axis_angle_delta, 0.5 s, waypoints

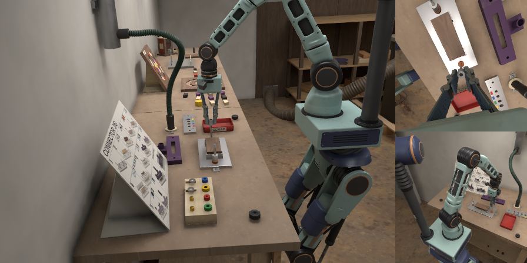R 444 -121 974, 0 0 -100, 99 -13 0, 18. Base. Camera 515 1208 1503, -1 -92 -40, -100 3 -5

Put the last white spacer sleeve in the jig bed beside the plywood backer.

position: -0.1 0.0 -2.0; gripper: 1.4
